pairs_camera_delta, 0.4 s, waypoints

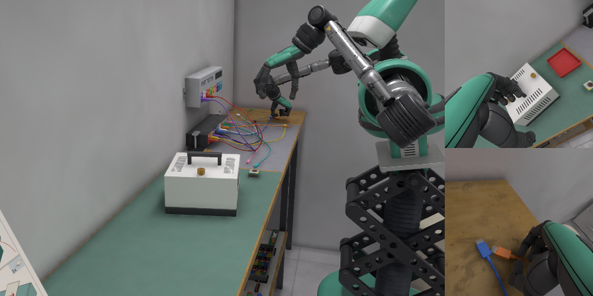R 270 -145 2196, -12 85 52, 91 -11 39, 1, tips 18 35 105, 19 59 106, 6 43 73, -10 40 65, -22 39 58. L 149 -145 1225, -1 95 30, 97 9 -24, 61, tips 15 -9 125, 21 -85 126, 4 -85 125, -12 -86 122, -27 -87 110. Base. Camera 538, 1 -95 -30

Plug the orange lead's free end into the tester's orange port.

R: position x=+5 y=+12 z=+12 rotation rx=-5.3 ry=-5.2 rz=-4.3 grip=+4 thumb thumb_x=-1 thumb_y=-3 thumb_z=+2 index index_x=-1 index_y=+2 index_z=+2 middle middle_x=+0 middle_y=+0 middle_z=+1 ring ring_x=+0 ring_y=+0 ring_z=+1 little little_x=+1 little_y=+0 little_z=+1 | L: position x=+0 y=-1 z=+0 rotation rx=+0.0 ry=+0.0 rz=+0.1 grip=+1 thumb thumb_x=+0 thumb_y=+0 thumb_z=+0 index index_x=+0 index_y=+1 index_z=+0 middle middle_x=+0 middle_y=+0 middle_z=+0 ring ring_x=+0 ring_y=+0 ring_z=+0 little little_x=+0 little_y=+0 little_z=+0 | base forward=+0 left=+0 turn_left=+0.0
